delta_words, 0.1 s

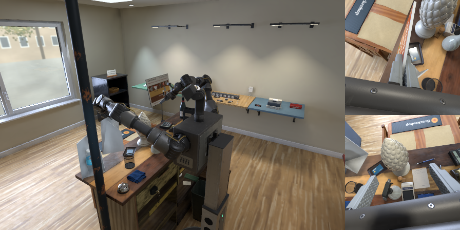R -74 549 1651, -64 69 32, 45 0 89, 96. L -489 625 1453, 15 78 61, 92 12 -37, 3. Base. Camera 1001, 0 38 92, 100 0 0

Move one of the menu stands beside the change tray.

R right 0 L left 16 down 34 away 2 cw 7 close 3 B500500500
